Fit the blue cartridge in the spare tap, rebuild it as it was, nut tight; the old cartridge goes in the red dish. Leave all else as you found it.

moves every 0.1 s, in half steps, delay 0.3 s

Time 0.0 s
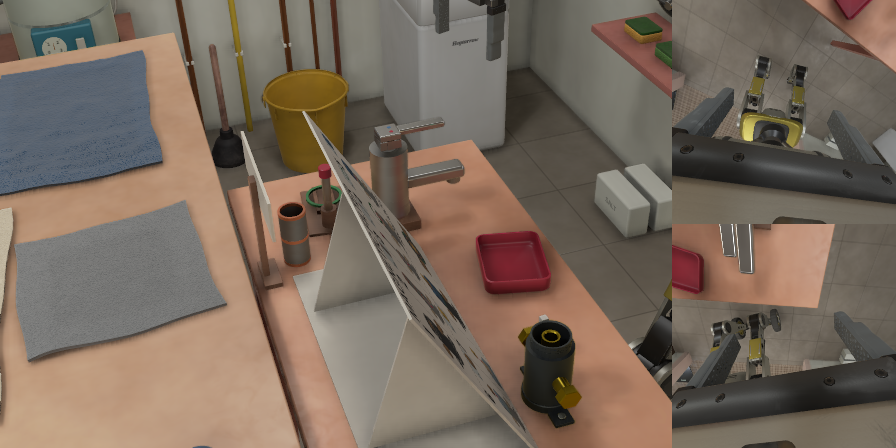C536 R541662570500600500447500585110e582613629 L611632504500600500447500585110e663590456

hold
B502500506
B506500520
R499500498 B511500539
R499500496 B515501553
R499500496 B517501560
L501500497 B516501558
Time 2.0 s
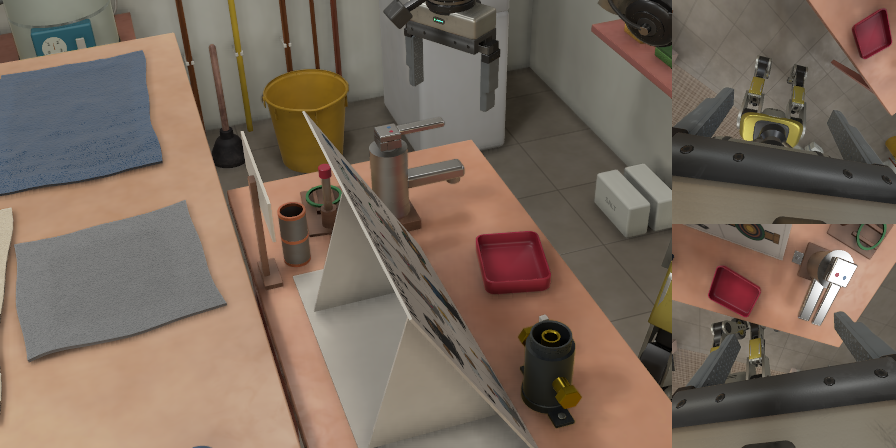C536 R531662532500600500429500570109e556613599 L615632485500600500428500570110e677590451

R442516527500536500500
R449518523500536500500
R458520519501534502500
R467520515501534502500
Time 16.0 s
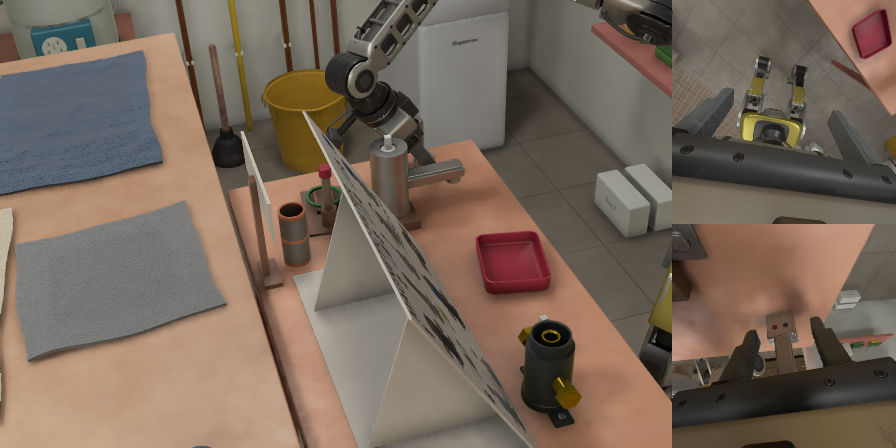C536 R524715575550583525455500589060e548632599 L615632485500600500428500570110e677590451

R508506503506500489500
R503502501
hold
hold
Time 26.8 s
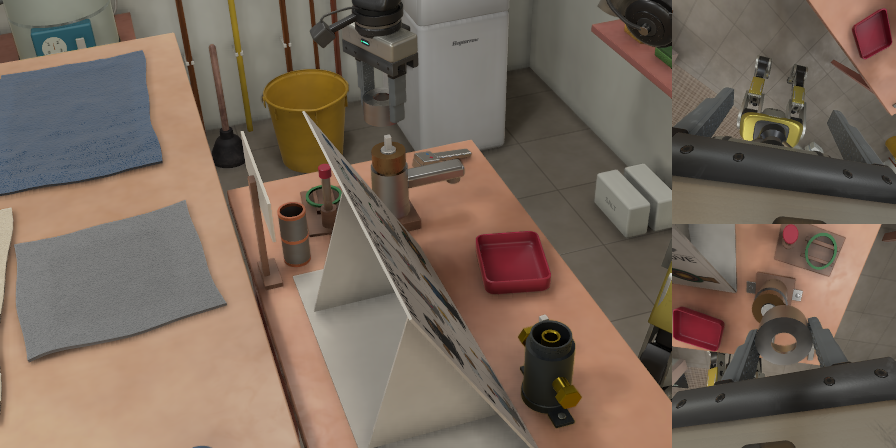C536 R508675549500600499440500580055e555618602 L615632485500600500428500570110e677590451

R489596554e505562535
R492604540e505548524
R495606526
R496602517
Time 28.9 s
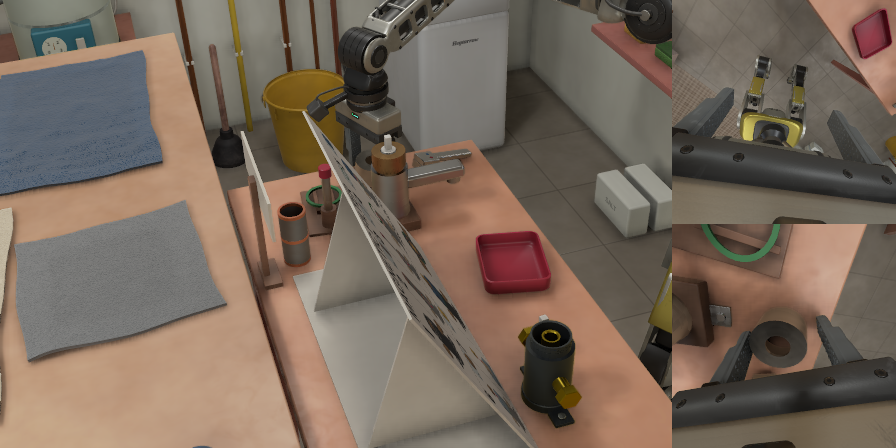C536 R503718572500600500440500580080e556645617 L615632485500600500428500570110e677591451

hold
R500474500
R500446500500506500500
R500424496500536500500
R501418493500568500500
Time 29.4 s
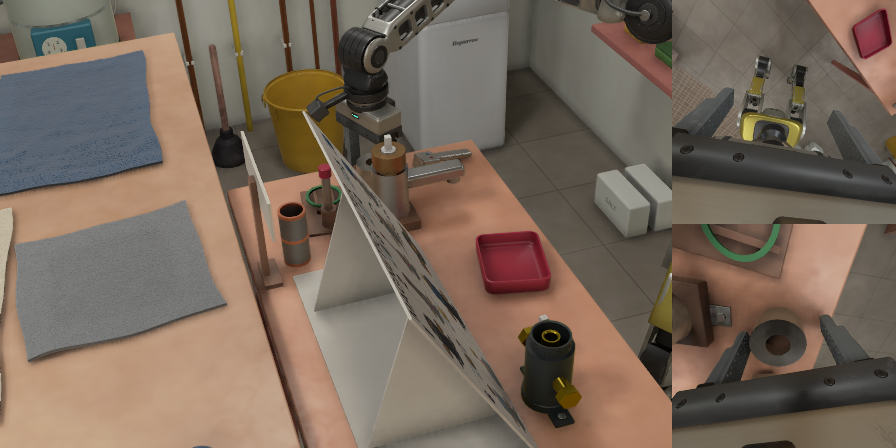C536 R503717572500600500440500580080e556645617 L615632485500600500428500570110e677591451

R502414488500586500500
R504416483500592500500e501470493
R507420475500596500500e498458484
R508424467500596500500e499444475
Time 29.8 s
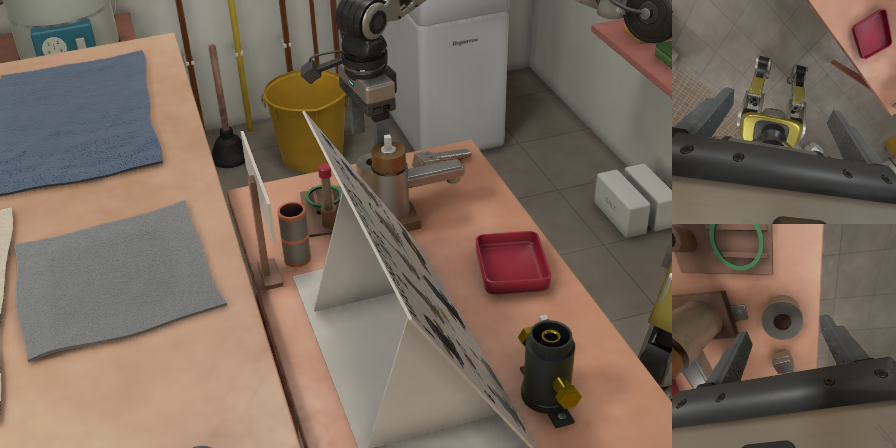C536 R503701571500600500469500595080e558639617 L615632485500600500428500570110e677591451

R510430455499596498500e497436467
R511436446499594498500
R513452435500594500500
R515470425500596500500
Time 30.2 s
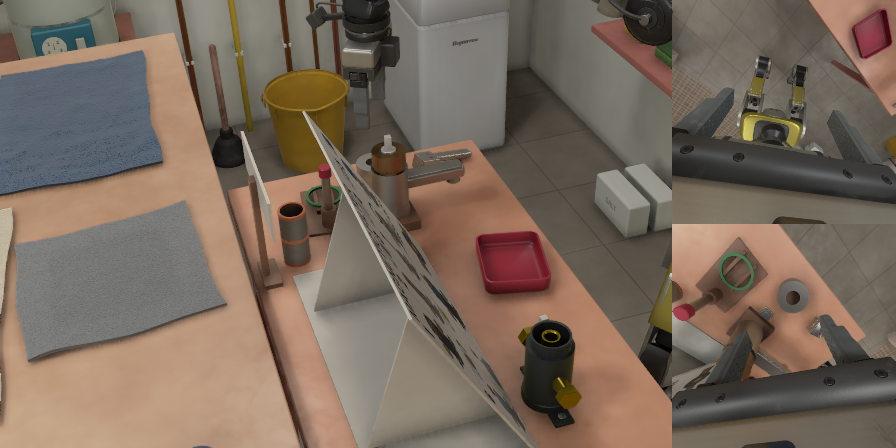C536 R505684565499600500537500593080e558630614 L615632485500600500428500570110e677591451

R516498422498596501500
R515524429498592501500
R509556453498572501500
R504576479498548501500
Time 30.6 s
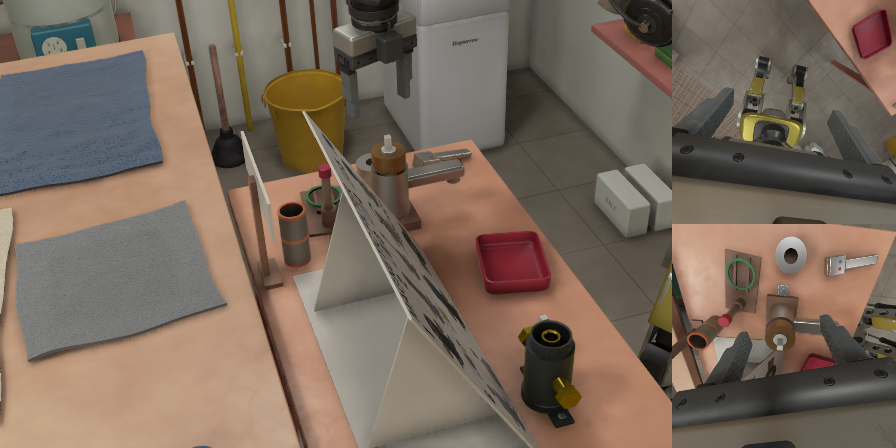C536 R508675550500600501588500547080e557616604 L615632485500600500428500570110e677590451

R500574496498524501500
R500556500
R500530500
hold
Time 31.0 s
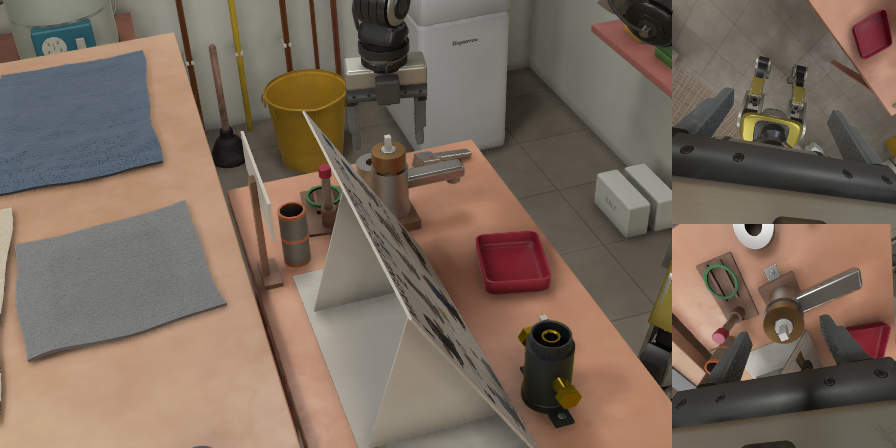C536 R510688542500600500600500503080e555613595 L615632485500600500428500570110e677590451

hold
hold
hold
R500500500500500500460
R500500500500500500460
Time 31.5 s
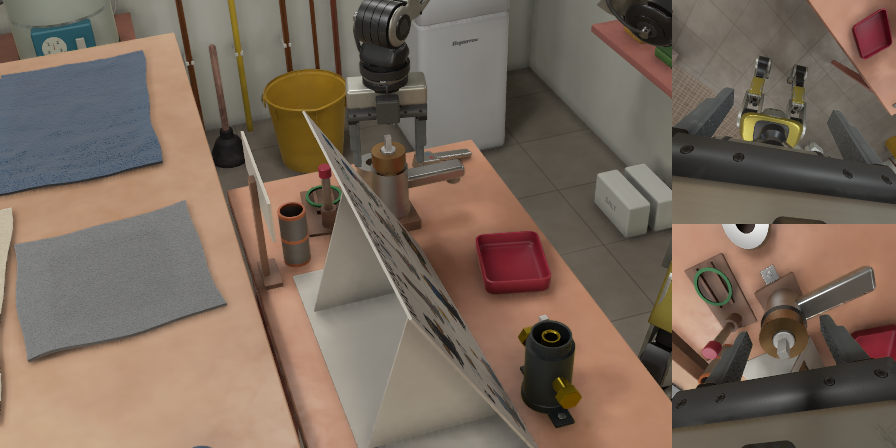C536 R510693542499600500600501502080e553615595 L615632485500600500428500570110e677590451

R500502500500500500460
R500502500500500500460
R500502500500496500490
R500500500500474500490
R500500500500446500490
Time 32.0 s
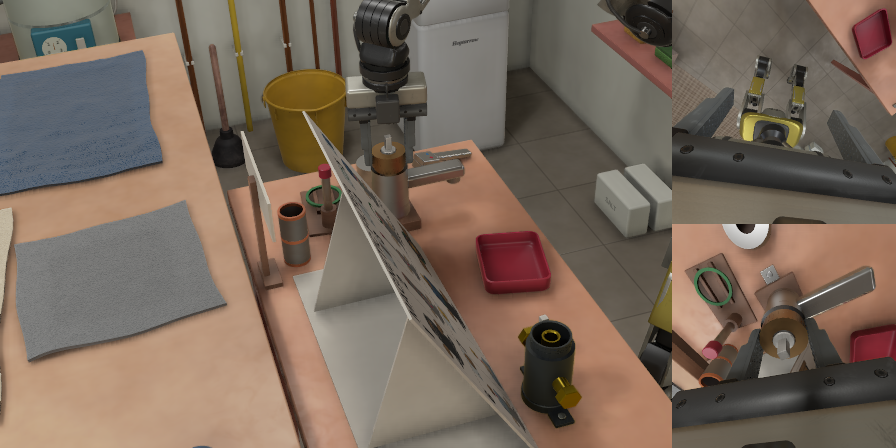C536 R510693542499600500600501502048e553615595 L615632485500600500428500570110e677590451

R500500500500418500500
R500500500500398500500
R498500501502390499500
R498500501502390499500
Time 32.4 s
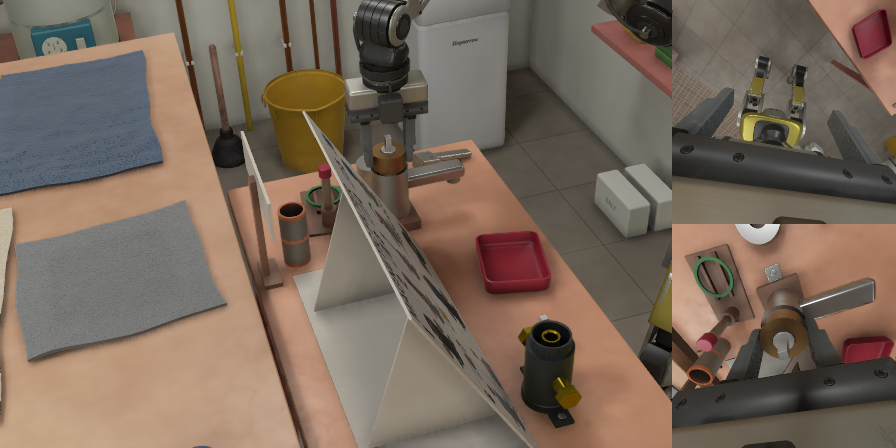C536 R510693542500600500598500521048e553617596 L615632485500600500428500570110e677590451

R498500501500390500500
R498500501500390500500
R498500501500388500500
R498500501501388502500
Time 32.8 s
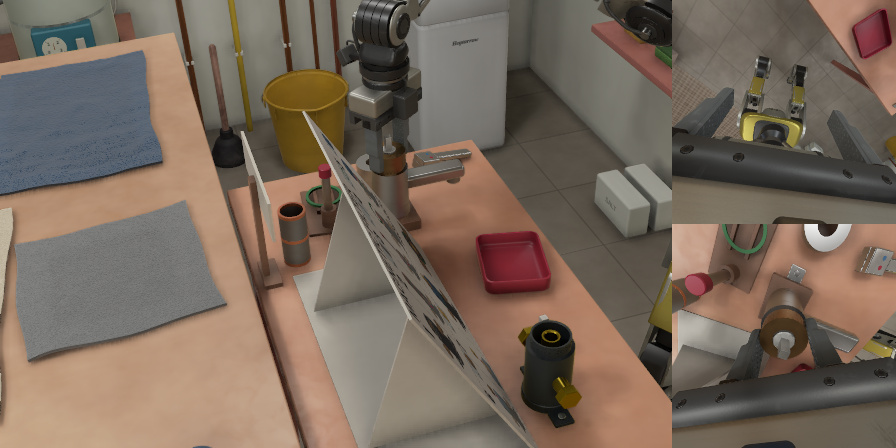C536 R510693542500600500556500583048e551621598 L615632485500600500428500570110e677590451

R498500501501390502500
R498500501501390502500
R498500501501390502500
R498500501501388502500
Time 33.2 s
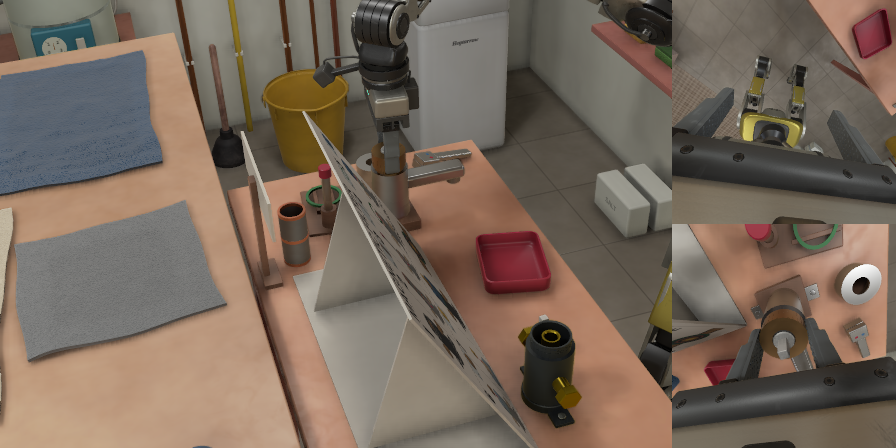C536 R510693542500600500478500598048e550625600 L615632485500600500428500570110e677590451

R498500501501388502500
R500500500501390502500
R500500500499390503500
R500500500498388501500
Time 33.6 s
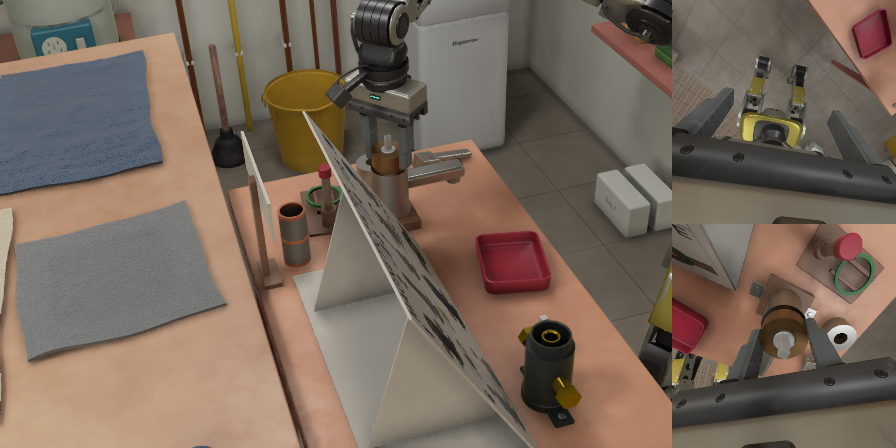C536 R510693542501600500414500551048e550628601 L615632485500600500428500570110e677590451

R500500500498388501500
R500500500498390501500
R500500500498390501500
R500500500498390501500
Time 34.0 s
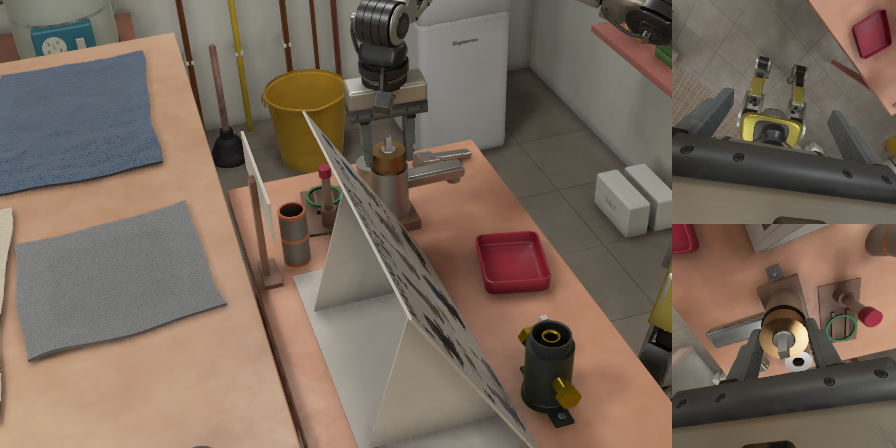C536 R510693542500600500404501473048e549629601 L615632485500600500428500570110e677590451

R500500500498388501500
R500500500498388501500
R500500500498390501500
R500500500498392501500
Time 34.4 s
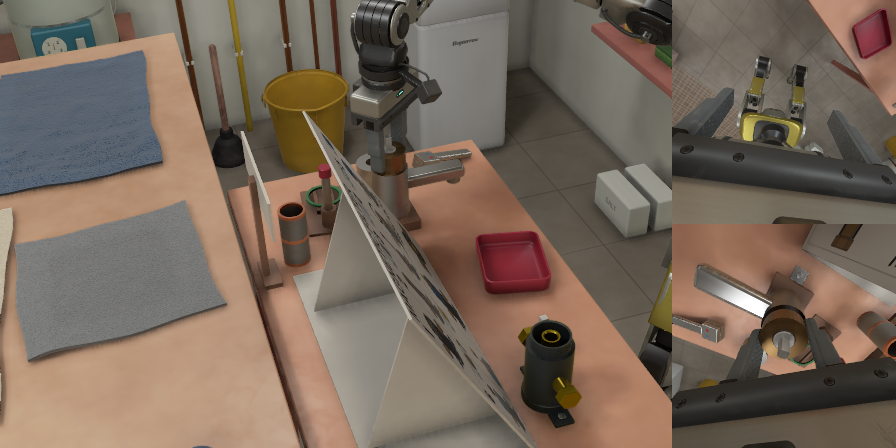C536 R510693542500600501453501412048e549631601 L615632485500600500428500570110e677590451

R500500500498406501500
R500500500500428500500
R500500500500460500500
hold
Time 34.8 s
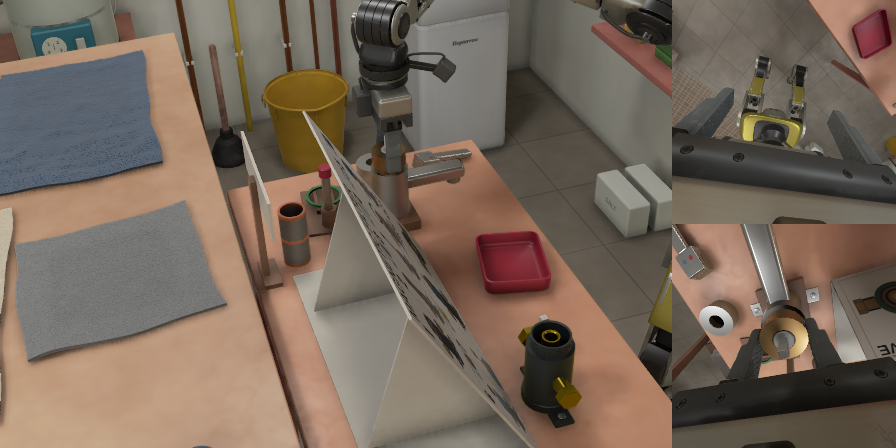C536 R509693542500600501531501405048e549632602 L615632485500600500428500570110e677590451

R500500500499498498500
hold
hold
R500500500500504500518
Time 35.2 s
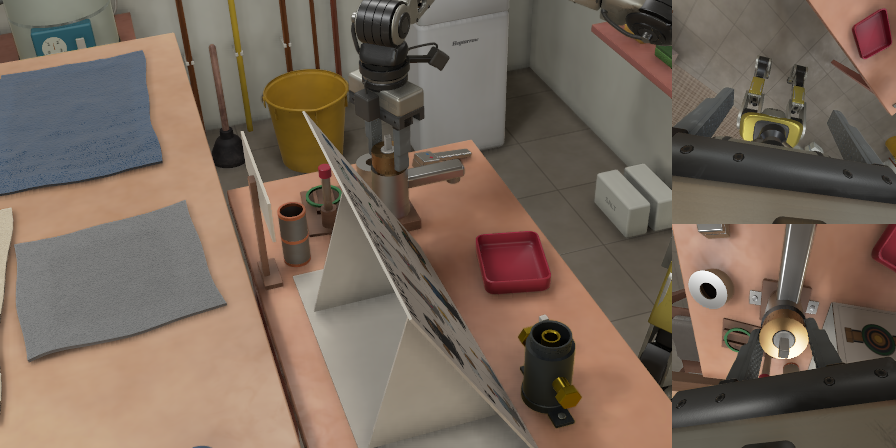C536 R509693542500600500561501420048e549632602 L615632485500600500428500570110e677590451

R500500500499510498500
R500500500499524498500
R500500500500544500500
R500500500500572500500e501504502
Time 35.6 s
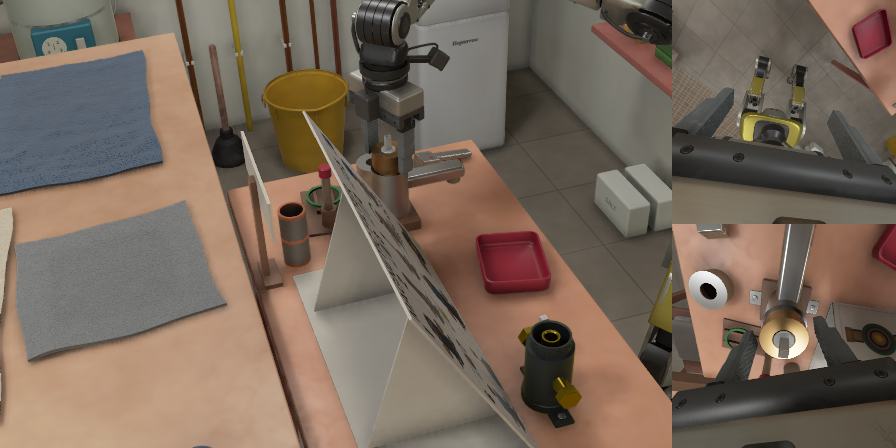C536 R509693542499600500559501420066e549632602 L615632485500600500428500570110e677590451

R500500500500594500500
R501502502500606500500
R500500500500608500500
R500500500500608500500
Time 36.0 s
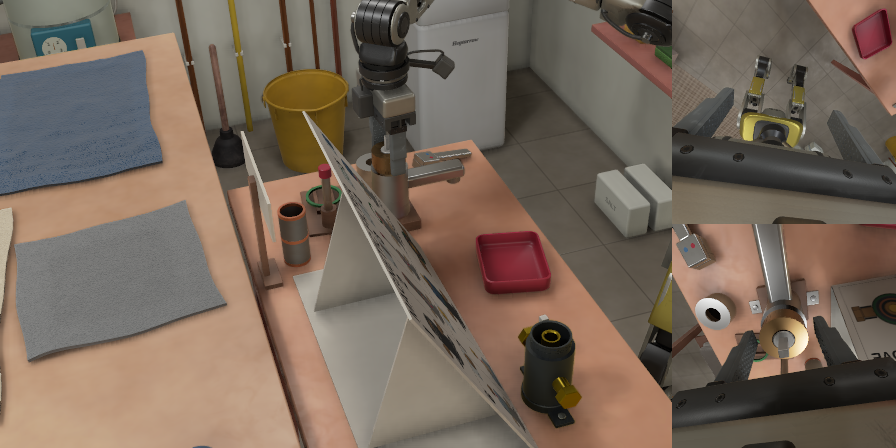C536 R509693542500600500523500403066e549632602 L615632485500600500428500570110e677590451

R499498498500608500500
R500500500500608500500
R500500500500608500500
R500500500500608500500
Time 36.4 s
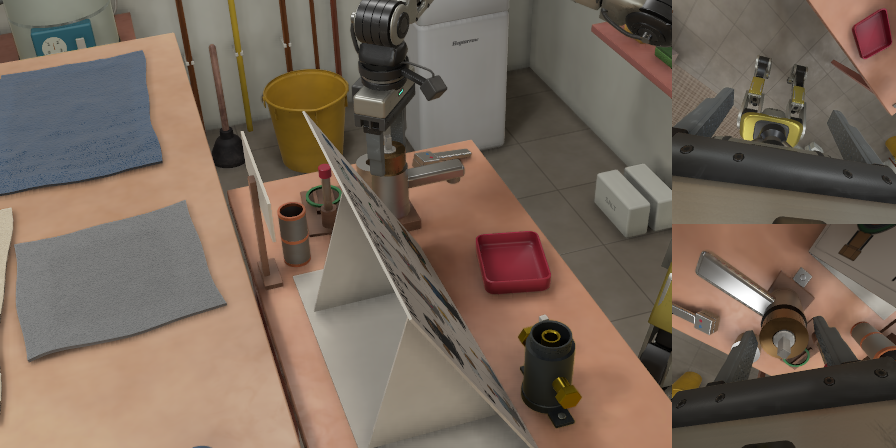C536 R509693542500600500447500415066e549631602 L615632485500600500428500570110e677591451

R500500500500610500500
R500500500500610500500e500498500
R500500500500608500500
R500502500500608500500
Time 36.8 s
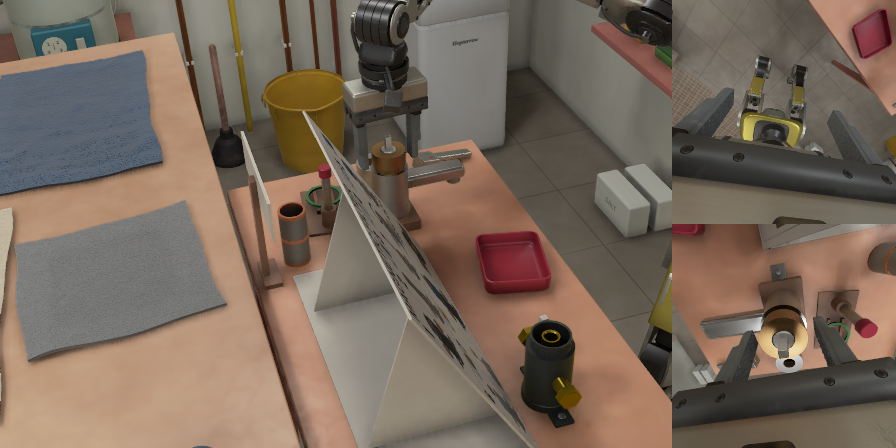C536 R509693542500600500402500478066e549629601 L615632485500600500428500570110e677591451

R500500500500608500500
R500500500500608500500
R500500500500608500500
R500498500500608500500
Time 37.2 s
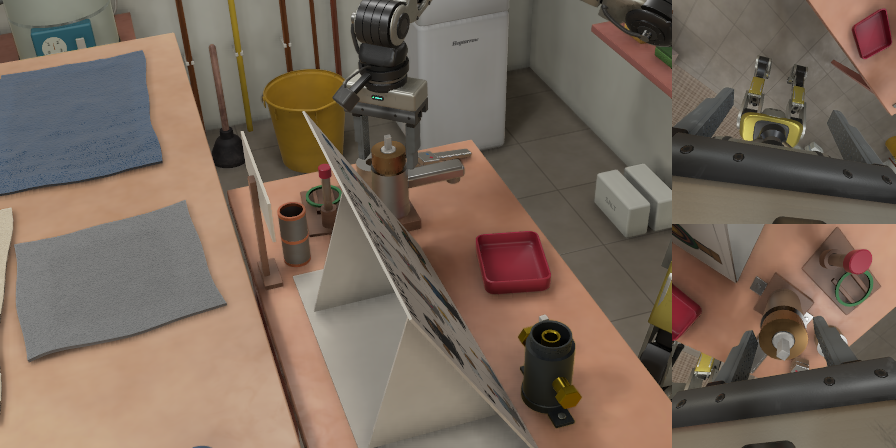C536 R509693542500600500416500555066e550628601 L615632485500600500428500570110e677590451

R500498500500608500500
R500500500498610501500
R500502500500610500500
R500500500500608500500
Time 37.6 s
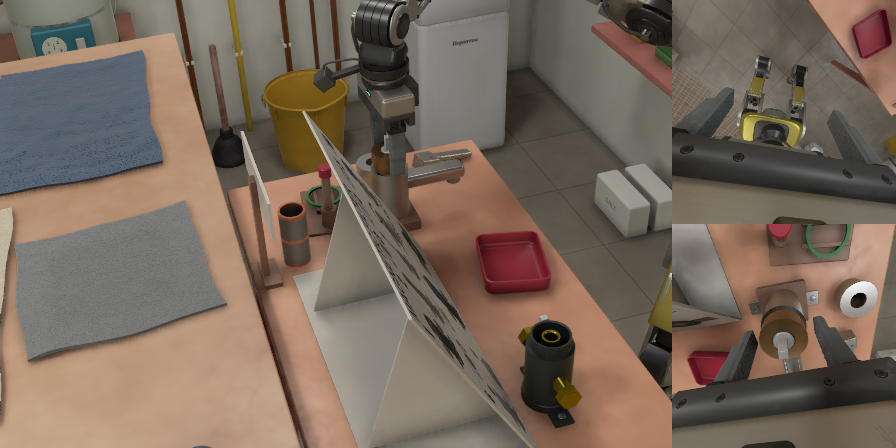C536 R509693542500600500480500598066e550625600 L615632485500600500428500570110e677590451

R500500500500604500500
R502500499500590500500
R500500500500570500500
R500498500500540500500
